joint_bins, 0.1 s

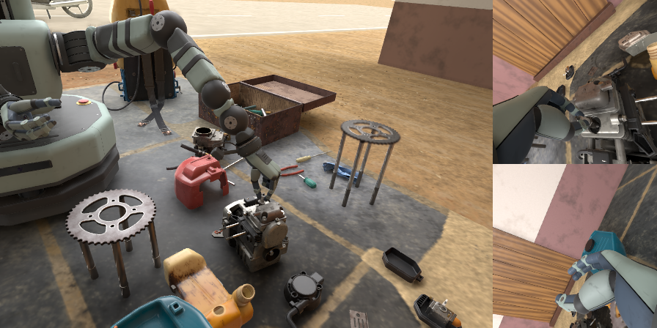R joints 61 7 90 121 -79 62 -64, 473 111 423, 48 83 29, 86 -37 -37, 34, tips 13 16 105, 19 63 105, 6 62 105, -9 34 55. L joints 119 40 10 67 22 -5 -16, 605 516 194, 3 -1 -100, -82 -58 -2, 0, tips 15 -31 104, 15 -48 105, 6 -38 53, -8 -36 47. Torso joints 16. Camera 1103 145 646, -73 46 -51, 50 86 6

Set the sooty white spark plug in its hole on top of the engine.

128 128 128 128 128 128 128 106 128 128 128 128 128 128 128 128 128 128 128 128 127 128 128 128 128 129 128 0 128 128 128 128 128 128 128 128 128 128 128 128 128
